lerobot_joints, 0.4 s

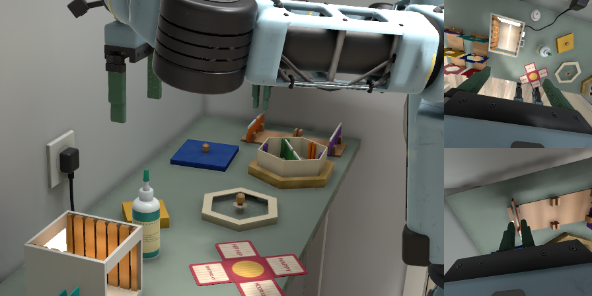R joints 55 47 -33 47 55 -88 77, 490 -576 84, 0 1 -100, -100 -1 0, 14. L joints 103 42 -86 99 96 -97 58, 455 213 325, 0 0 -100, 0 -100 0, 110. Torso joints 520. Base. Camera 12 1142 661, 30 -88 -37, -94 -33 4
{"right_j1.pos": 55.4, "right_j2.pos": 47.0, "right_j3.pos": -33.2, "right_j4.pos": 46.9, "right_j5.pos": 55.3, "right_j6.pos": -88.0, "right_j7.pos": 76.5, "right_grip.pos": 12, "left_j1.pos": 102.8, "left_j2.pos": 42.3, "left_j3.pos": -86.1, "left_j4.pos": 99.3, "left_j5.pos": 95.8, "left_j6.pos": -97.2, "left_j7.pos": 57.5, "left_grip.pos": 100, "t1.pos": 519.9, "forward.pos": 0.0, "left.pos": 0.0, "turn_left.pos": 0.0}

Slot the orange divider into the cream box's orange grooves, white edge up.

{"right_j1.pos": 56.0, "right_j2.pos": 45.7, "right_j3.pos": -33.7, "right_j4.pos": 43.7, "right_j5.pos": 54.3, "right_j6.pos": -86.4, "right_j7.pos": 75.7, "right_grip.pos": 12, "left_j1.pos": 102.7, "left_j2.pos": 42.3, "left_j3.pos": -86.1, "left_j4.pos": 99.2, "left_j5.pos": 95.8, "left_j6.pos": -97.1, "left_j7.pos": 57.5, "left_grip.pos": 100, "t1.pos": 519.9, "forward.pos": 0.0, "left.pos": 0.1, "turn_left.pos": 0.0}
